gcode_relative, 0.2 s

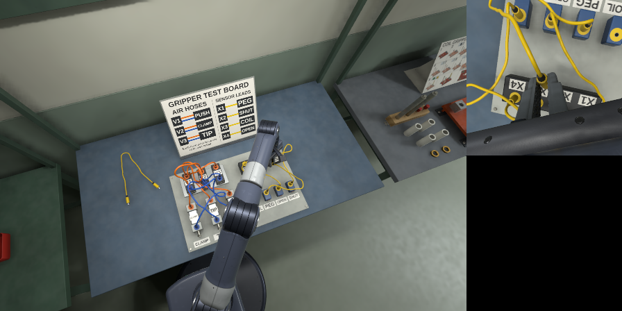R 485 -414 138, -26 -13 -96, -47 88 1, 12. Base. Camera 209 -102 1086, 35 -16 -92, -34 -94 3

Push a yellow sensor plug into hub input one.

G91 G1 X12.1 Y24.6 Z-2.8 A-4.3 B7.8 C9.5 S0.0
